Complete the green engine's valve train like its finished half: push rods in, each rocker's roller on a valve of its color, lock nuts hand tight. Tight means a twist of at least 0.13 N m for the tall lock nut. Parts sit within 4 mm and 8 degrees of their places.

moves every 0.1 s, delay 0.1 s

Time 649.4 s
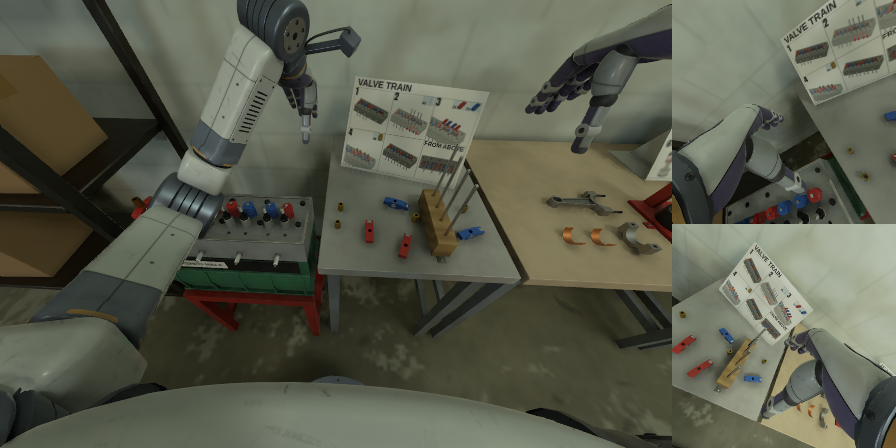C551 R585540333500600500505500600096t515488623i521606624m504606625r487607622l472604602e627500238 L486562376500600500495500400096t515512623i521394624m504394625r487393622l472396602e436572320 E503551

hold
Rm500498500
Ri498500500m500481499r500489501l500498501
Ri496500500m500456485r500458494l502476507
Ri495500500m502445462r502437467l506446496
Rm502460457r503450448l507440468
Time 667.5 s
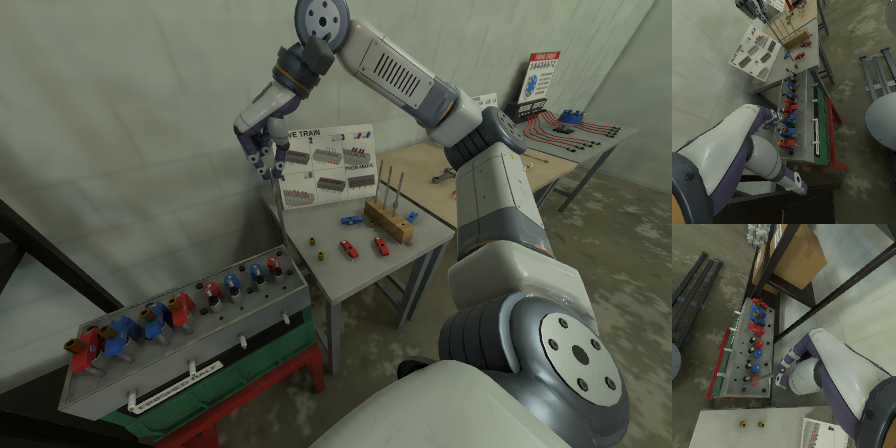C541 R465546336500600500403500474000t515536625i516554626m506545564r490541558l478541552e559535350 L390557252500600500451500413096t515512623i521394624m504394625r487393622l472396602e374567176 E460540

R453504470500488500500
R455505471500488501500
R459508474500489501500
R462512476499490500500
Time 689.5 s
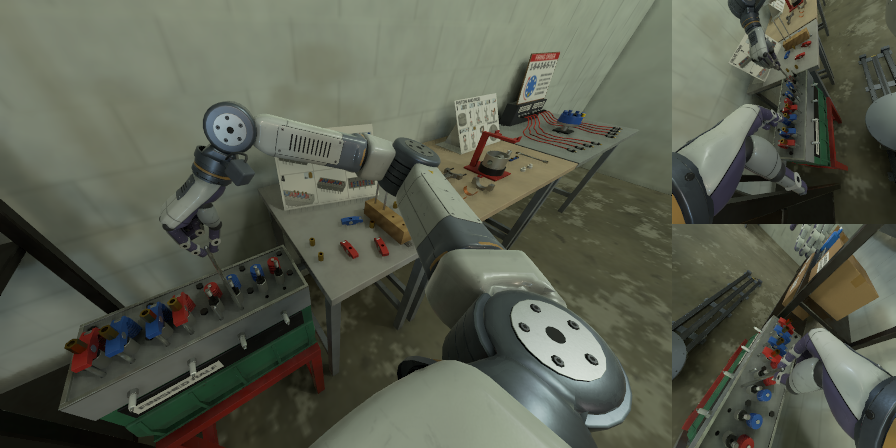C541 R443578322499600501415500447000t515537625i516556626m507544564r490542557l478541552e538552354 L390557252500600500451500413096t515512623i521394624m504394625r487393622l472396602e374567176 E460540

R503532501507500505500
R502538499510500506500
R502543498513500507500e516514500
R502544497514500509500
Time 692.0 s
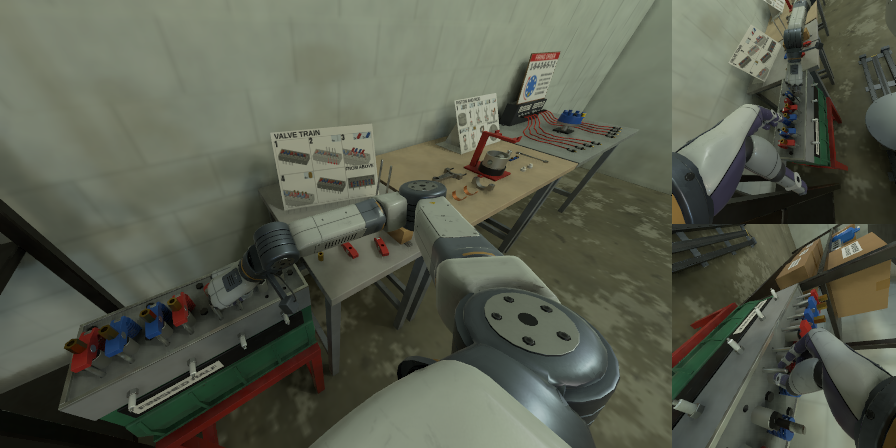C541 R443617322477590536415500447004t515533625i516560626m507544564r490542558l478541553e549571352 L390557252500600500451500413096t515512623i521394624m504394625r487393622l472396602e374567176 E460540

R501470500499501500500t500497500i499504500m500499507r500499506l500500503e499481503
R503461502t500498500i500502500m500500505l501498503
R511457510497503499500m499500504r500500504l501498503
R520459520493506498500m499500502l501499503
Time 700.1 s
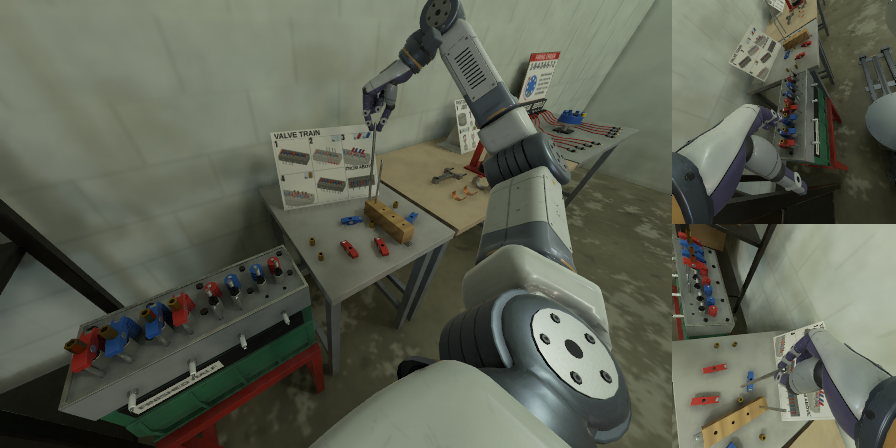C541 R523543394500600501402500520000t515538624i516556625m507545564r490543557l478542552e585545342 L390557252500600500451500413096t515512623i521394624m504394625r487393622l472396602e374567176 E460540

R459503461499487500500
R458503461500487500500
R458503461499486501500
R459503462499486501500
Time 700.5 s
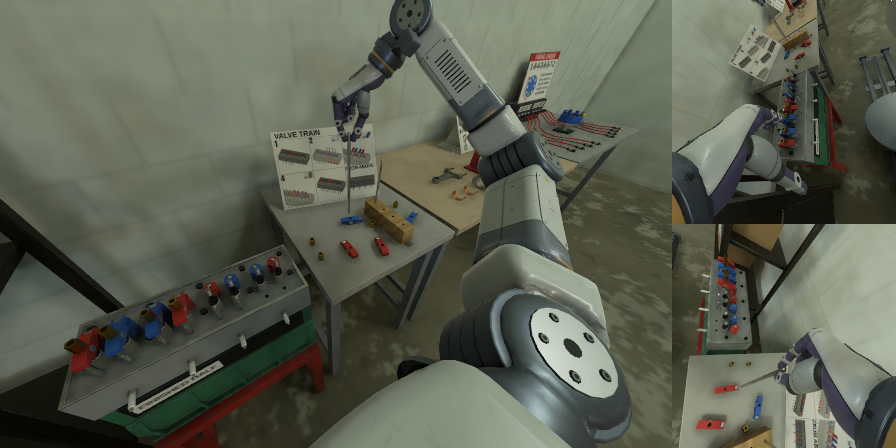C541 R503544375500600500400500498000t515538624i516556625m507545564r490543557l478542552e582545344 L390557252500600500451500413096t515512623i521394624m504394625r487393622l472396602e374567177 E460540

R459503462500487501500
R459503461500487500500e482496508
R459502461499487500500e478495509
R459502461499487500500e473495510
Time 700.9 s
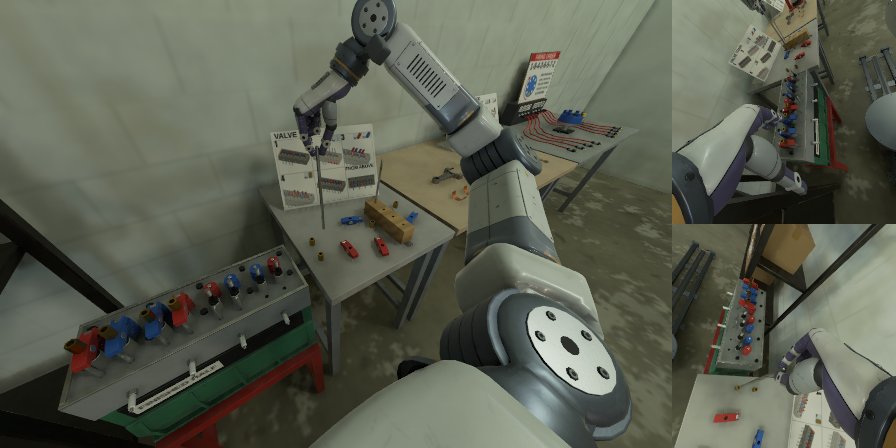C541 R488545361500600500402501481000t515538624i516556625m507545564r490543557l478542552e573544347 L390557252500600500451500413096t515512623i521394624m504394625r487393622l472396602e374567177 E460540

R459503462500487501500e472495509
R460504462500487501500
R462505463499487500500
R464509466499488500500
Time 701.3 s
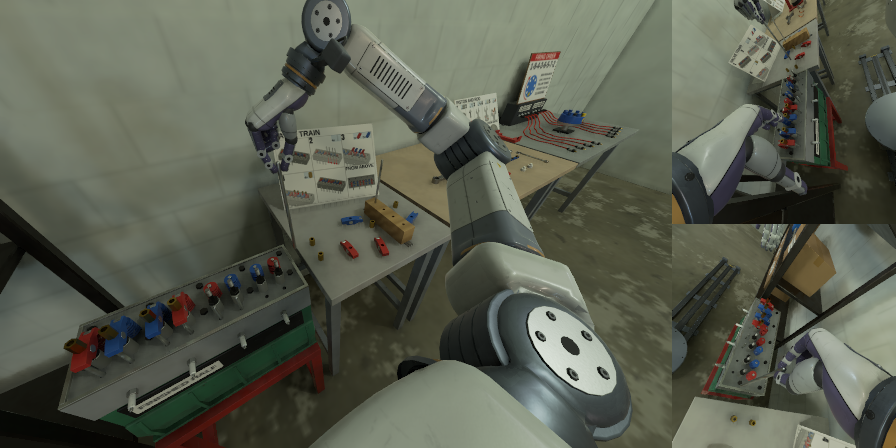C541 R471547344500600500407500462000t515538624i516556625m507545564r490543557l478542552e560542351 L390557252500600500451500413096t515512623i521394624m504394625r487393622l472396602e374567177 E460540

R467513469500490500500
R473519474500492501500
R479522480500493501500
R485526486500495500500e492508502
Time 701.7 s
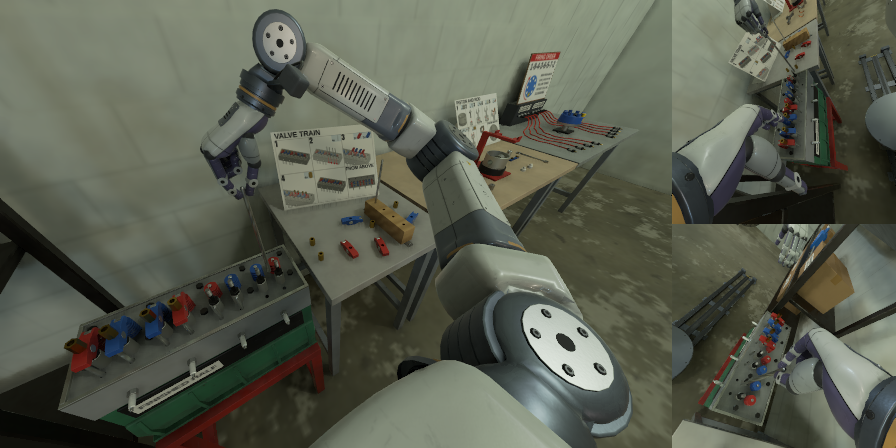C541 R459554333500600500413500450000t515538624i516556625m507545564r490543557l478542552e550544353 L390557252500600500451500413096t515512623i521394624m504394625r487393622l472396602e374567177 E460540

R490528490500496500500
R494527494
R497525497
R499519499
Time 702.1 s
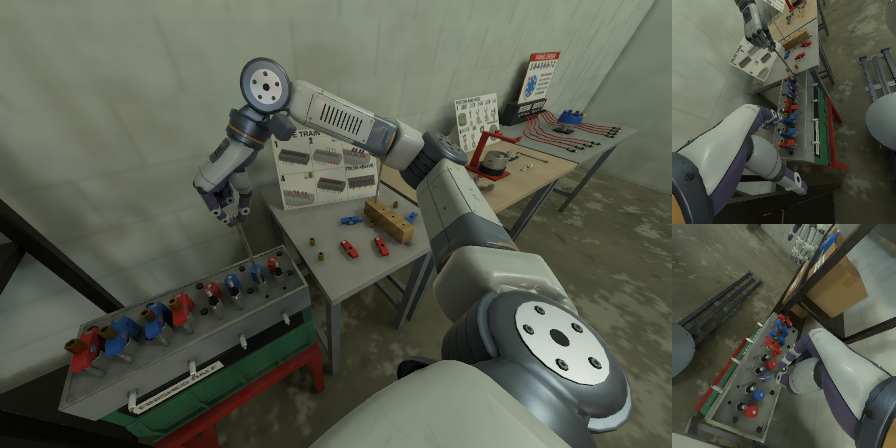C541 R456566330500600500415500447000t515538624i516556625m507545564r490543557l478542552e549549353 L390557252500600500451500413096t515512623i521394624m504394625r487393622l472396602e374567176 E460540

R500514500
R500509500
R500505500
R500502500
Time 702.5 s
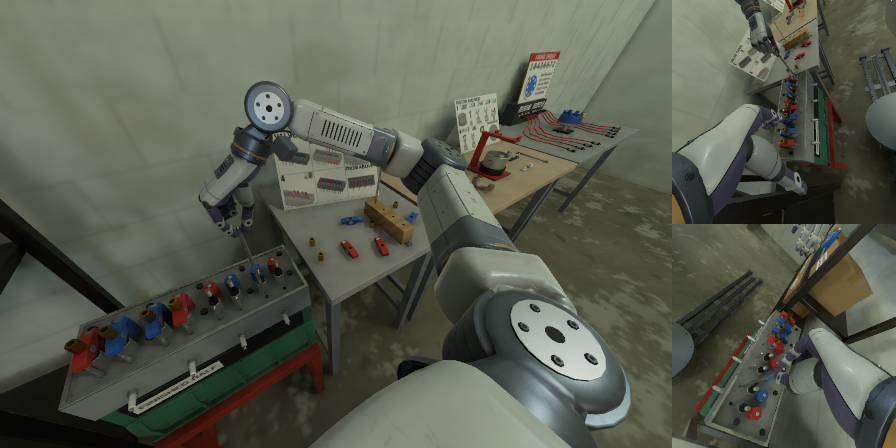C541 R456571330500600500415500447000t515538624i516556625m507545564r490543557l478542552e550551354 L390557252500600500451500413096t515512623i521394624m504394625r487393622l472396602e374567176 E460540

hold
hold
hold
hold
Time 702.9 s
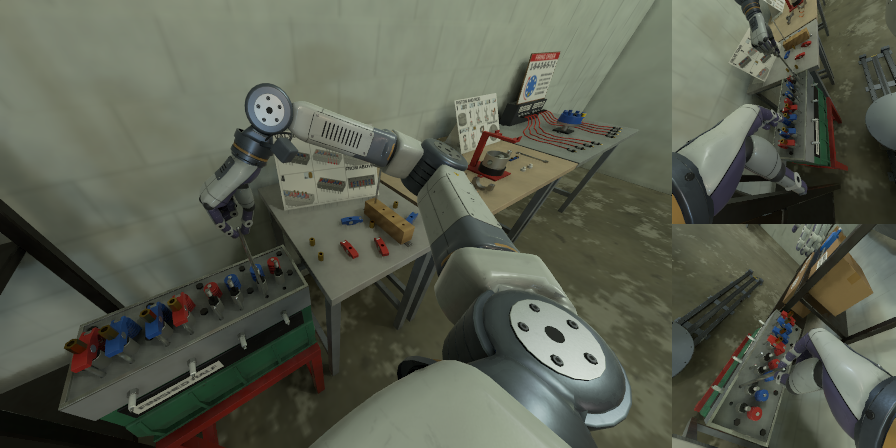C541 R456571330500600500415500447000t515538624i516556625m507545564r490543557l478542552e550551354 L390557252500600500451500413096t515512623i521394624m504394625r487393622l472396602e374567176 E460540

R500500500
R501501500
hold
R501501500
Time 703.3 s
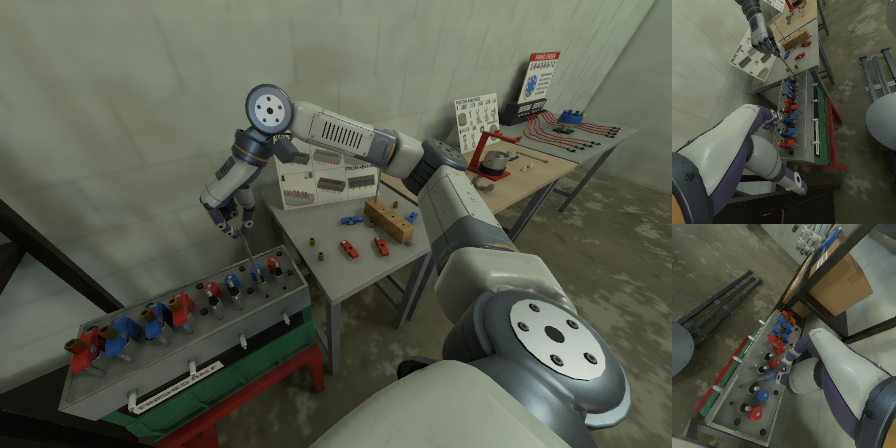C541 R456571330500600500415500447000t515538624i516556625m507545564r490543557l478542552e550551353 L390557252500600500451500413096t515512623i521394624m504394625r487393622l472396602e374567176 E460540

R501501499
R501502499
hold
R501501500
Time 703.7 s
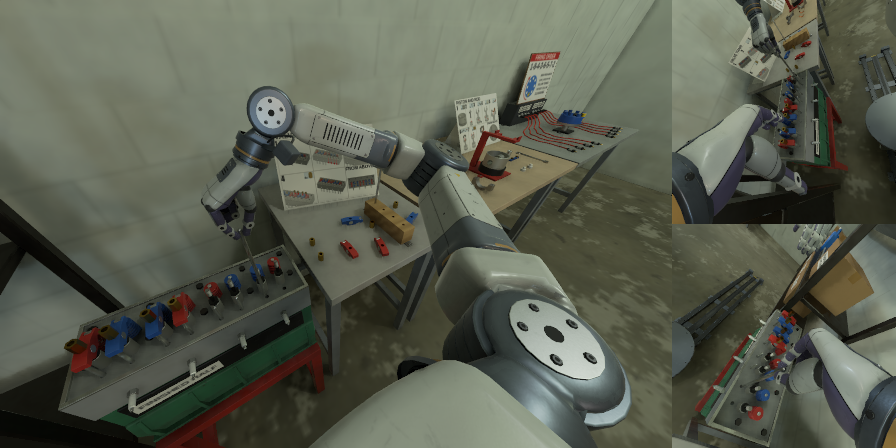C541 R456572330500600500415500447000t515538624i516556625m507545564r490543557l478542552e551552353 L390557252500600500451500413096t515512623i521394624m504394625r487393622l472396602e374567176 E460540

hold
hold
hold
R500502500
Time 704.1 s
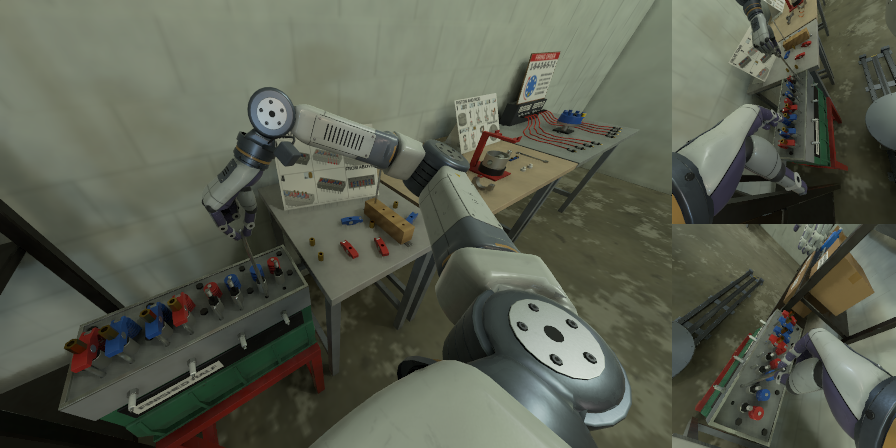C541 R456572330500600500415500447000t515538624i516556625m507545564r490543557l478542552e551552353 L390557252500600500451500413096t515512623i521394624m504394625r487393622l472396602e374567176 E460540

R499503500
R499503500
R500503500
R500502500
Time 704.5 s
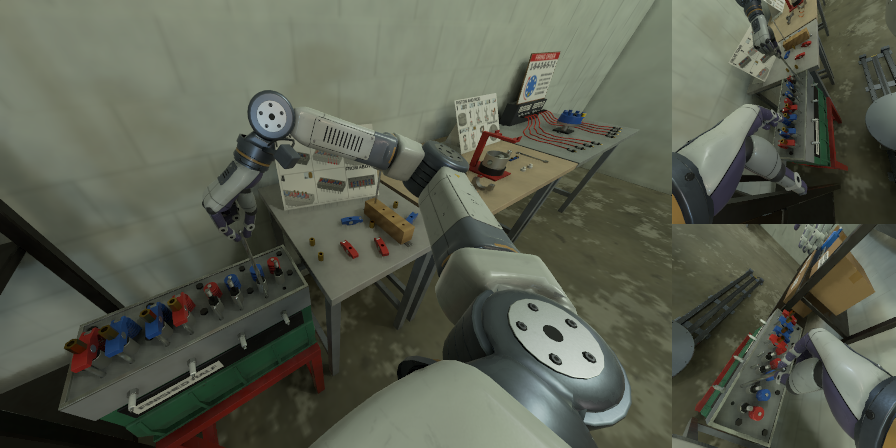C541 R456573330500600500415500447000t515538624i516556625m507545564r490543557l478542552e551552353 L390557252500600500451500413096t515512623i521394624m504394625r487393622l472396602e374567176 E460540

hold
R500500500
hold
hold
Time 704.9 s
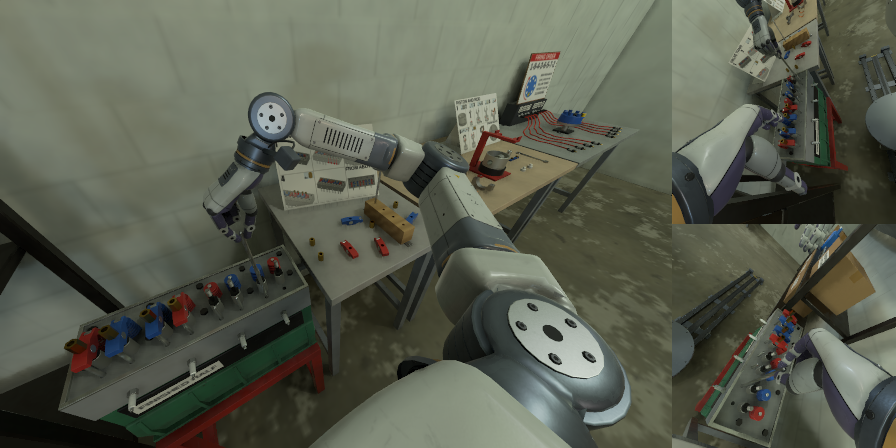C541 R456573330500600500415500447000t515538624i516556625m507545564r490543557l478542552e551552353 L390557252500600500451500413096t515512623i521394624m504394625r487393622l472396602e374567176 E460540

R502509502
R503518503500499501500
R503527502504499503500e512508498
R502533500508500505500
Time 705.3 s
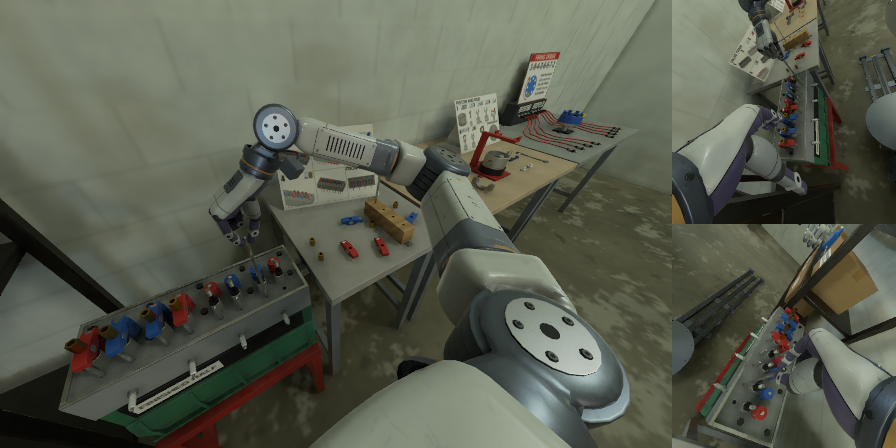C541 R457582331497600504415500447000t515538624i516556625m507545564r490543557l478542552e554556353 L390557252500600500451500413096t515512623i521394624m504394625r487393622l472396602e374568176 E460540

R502539498511500507500
R502542497513500508500
R502544497513500508500
R502544498513500509500
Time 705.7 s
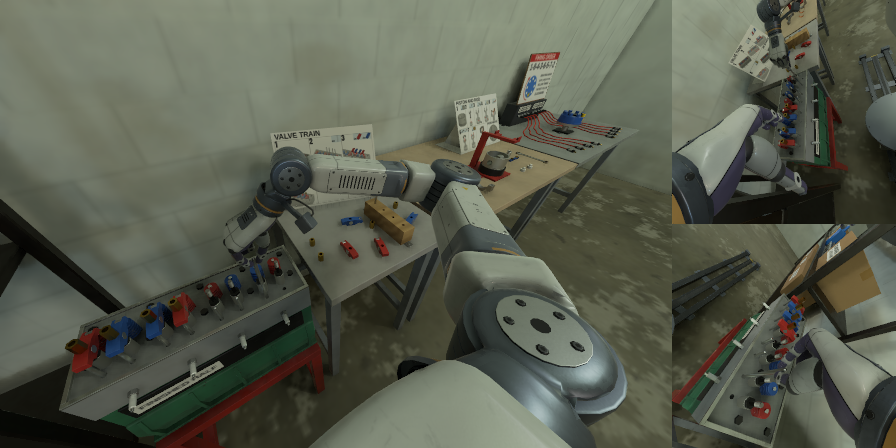C541 R457601330486597522415500447000t515538624i516556625m507545564r490543557l478542552e561562351 L390557252500600500451500413096t515512623i521394624m504394625r487393622l472396602e374568176 E460540

R502543498513500508500
R502538497512500507500
R501528498508500505500
R500519499504500503500e504507498
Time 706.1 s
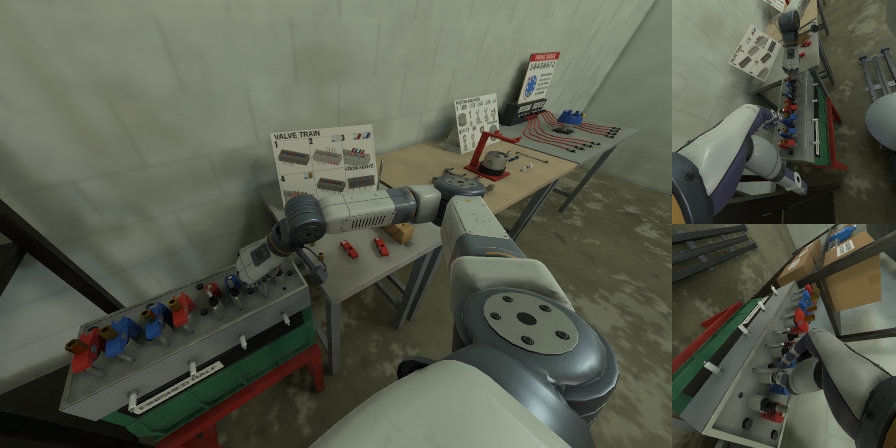C541 R457614330478591535415500447000t515538624i516556625m507545564r490543557l478542552e566569349 L390557252500600500451500413096t515512623i521394624m504394625r487393622l472396602e374568176 E460540

R500513500e501503499
R500510500e501501500
R500507501e501501500
R500504500e500501500
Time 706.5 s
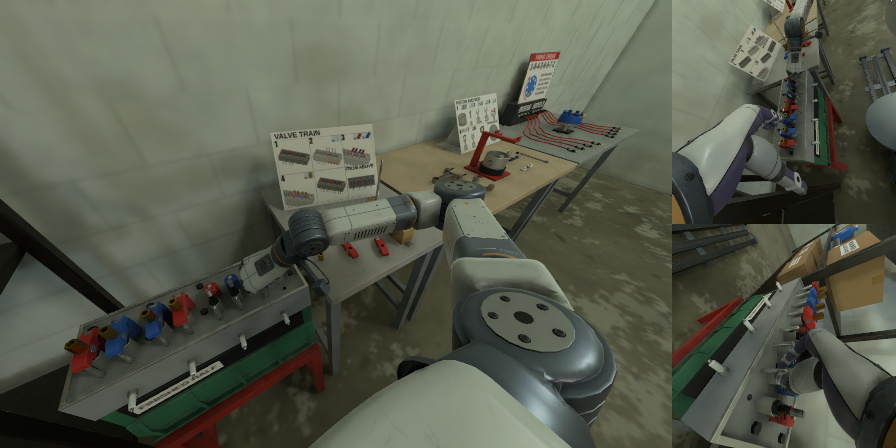C541 R457618330477591536415500447000t515538624i516556625m507545564r490543557l478542552e566570349 L390557252500600500451500413096t515512623i521394624m504394625r487393622l472396602e374567176 E460540

Re501501500
hold
R500500500
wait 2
R500501500t500503499i500496499
Rt501500500i500499500
Rt500498500i500502500
R500499500500499500500t500496500i499504500
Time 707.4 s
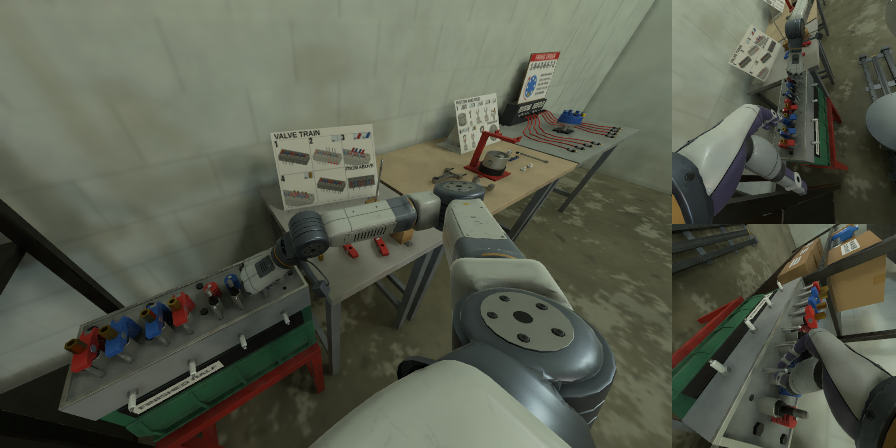C541 R457619330477591536415500447000t515537624i516557626m507545564r490543557l478542552e566570349 L390557252500600500451500413096t515512623i521394624m504394625r487393622l472396602e374567177 E460540

R500491500t500494500i499507500m500500502r500500502l500500501
R500480501500500500500t500494500i499505500m500498504r500498503l501498503
R500469500500501500500m500499503r500499503l500499503
R502461502499501500500t500497500i500502500m500498505r500497504l501498505
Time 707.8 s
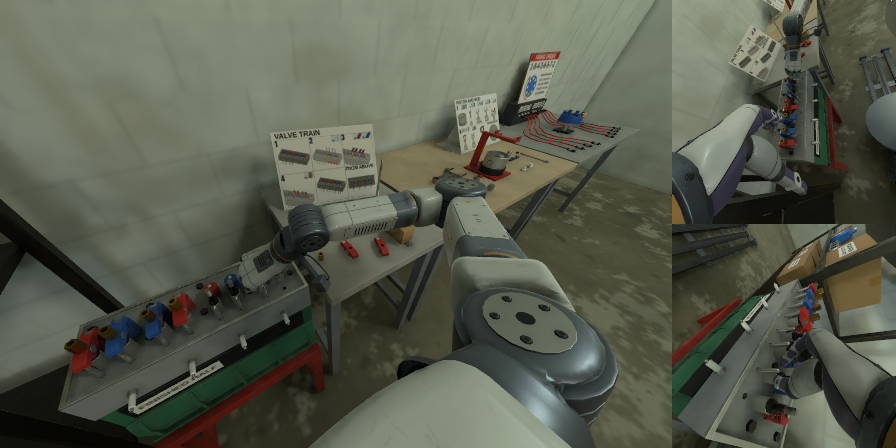C541 R457611330477591536415500447008t515530624i515563626m507543567r490541560l478540554e566567349 L390557252500600500451500413096t515512623i521394624m504394625r487393622l472396602e374567176 E460540

R510458512496503499500r500498504
R518458523493506498500m500499504l501499504
R524461531490508497500r500500502l500500502
R527465534489509497500m500500502r500500502
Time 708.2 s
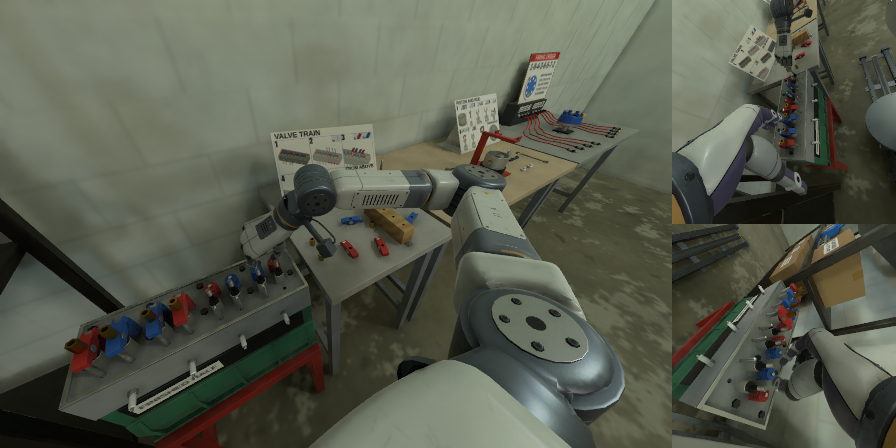C541 R466592340483595527411497455009t515529624i515565626m507542572r490539564l479539559e573560348 L390557252500600500451500413096t515512623i521394624m504394625r487393622l472396602e374567176 E460540

R529467536489510496500m499501502
R529468536489510496500r500501501
R528467537489510496500r500501501
R529468537490510495500m500501501
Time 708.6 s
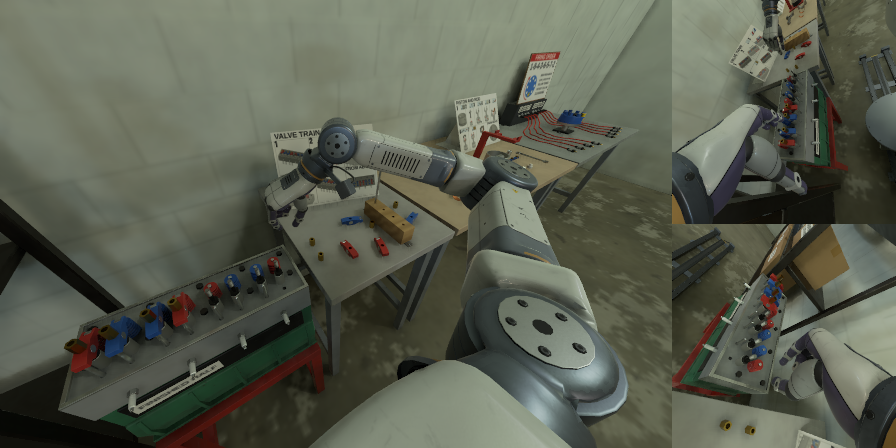C541 R477580353490598515406495468010t515529624i515565626m506543574r490540566l479539559e581556345 L390557252500600500451500413096t515512623i521394624m504394625r487393622l472396602e374567176 E460540

R530471538491510495500e505490496
R531474539492511496500e506490496
R532479539494512497500
R534483541495512497500
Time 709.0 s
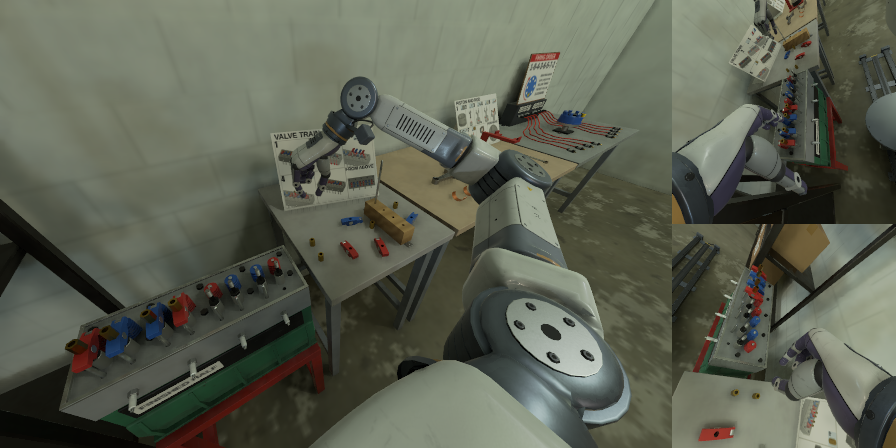C541 R492568371497600503401498486010t515529624i515565626m506544574r490540566l479539559e583552343 L390557252500600500451500413096t515512623i521394624m504394625r487393622l472396602e374568176 E460540

R535488542496512497500
R536492542498512498500
R536496542499512499500
R536499542500512499500
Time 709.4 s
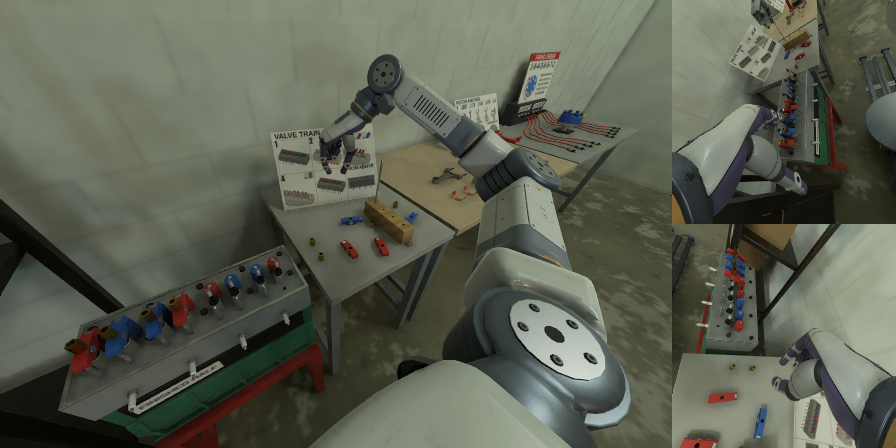C541 R507565389499600499400499503010t515529624i515565626m506544574r490540566l479539559e585552342 L390557252500600500451500413096t515512623i521394624m504394625r487393622l472396602e374567176 E460540

R536500543500513499500
R536500543501513499500e501497498
R536500542501512500500e499495500
R537500542501512500500
